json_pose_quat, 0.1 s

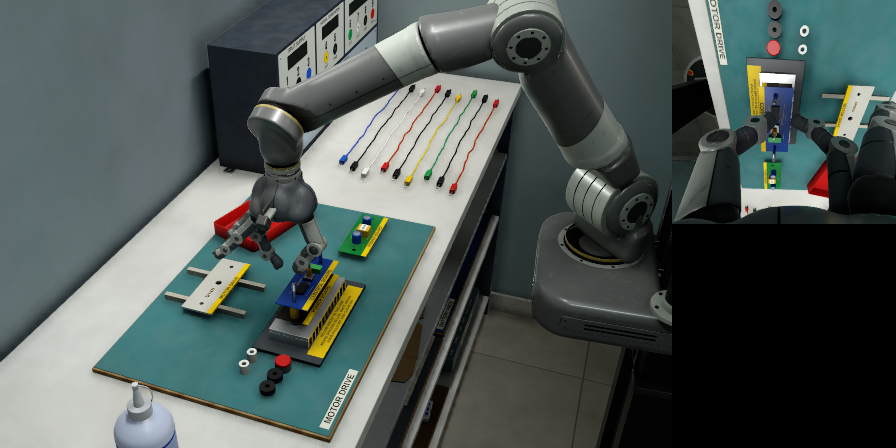R 595 170 180, 0 0 -100, 100 -10 0, 19, tips 0 -22 175, 30 120 161, 0 20 177, -30 124 158. Base. Camera 207 1214 992, 23 -80 -55, -96 -27 -1
{"arm": {"position": [0.595, 0.170, 0.180], "rotation": [0.001, -0.741, -0.672, -0.001], "gripper": 0.019, "thumb": [0.000, -0.022, 0.175], "index": [0.030, 0.120, 0.161], "middle": [0.000, 0.020, 0.177], "ring": [-0.030, 0.124, 0.158]}, "base": [0.000, 0.000, 0.000]}

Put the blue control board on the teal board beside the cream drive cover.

{"arm": {"position": [0.584, 0.140, 0.179], "rotation": [0.000, -0.741, -0.671, 0.003], "gripper": 0.020, "thumb": [0.000, -0.022, 0.176], "index": [0.030, 0.124, 0.158], "middle": [0.000, 0.021, 0.177], "ring": [-0.030, 0.125, 0.157]}}
